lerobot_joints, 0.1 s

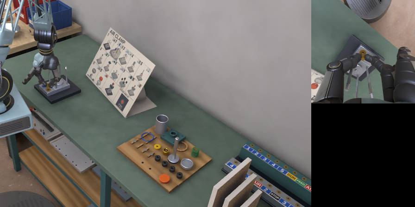R joints -22 23 19 142 -17 17 -80, 362 282 84, -3 2 -100, -71 70 3, 6, tips 0 -16 175, 30 106 171, 0 13 178, -30 106 171. Torso joints 566. Camera -99 -1224 1187, 48 63 -61, 84 -54 10
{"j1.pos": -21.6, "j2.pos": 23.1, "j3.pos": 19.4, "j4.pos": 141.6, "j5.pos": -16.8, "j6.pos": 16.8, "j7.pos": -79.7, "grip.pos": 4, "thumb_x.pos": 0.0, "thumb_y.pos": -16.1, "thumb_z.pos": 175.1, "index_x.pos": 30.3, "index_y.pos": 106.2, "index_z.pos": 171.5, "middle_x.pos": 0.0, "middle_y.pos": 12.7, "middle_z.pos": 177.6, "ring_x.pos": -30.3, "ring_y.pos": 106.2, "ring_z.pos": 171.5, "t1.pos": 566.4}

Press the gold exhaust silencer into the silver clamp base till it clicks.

{"j1.pos": -25.4, "j2.pos": 23.4, "j3.pos": 16.3, "j4.pos": 141.8, "j5.pos": -18.9, "j6.pos": 15.8, "j7.pos": -76.6, "grip.pos": 0, "thumb_x.pos": 0.0, "thumb_y.pos": 4.7, "thumb_z.pos": 165.2, "index_x.pos": 30.3, "index_y.pos": 108.5, "index_z.pos": 169.9, "middle_x.pos": 0.0, "middle_y.pos": -21.9, "middle_z.pos": 158.7, "ring_x.pos": -30.3, "ring_y.pos": 108.5, "ring_z.pos": 169.9, "t1.pos": 566.4}
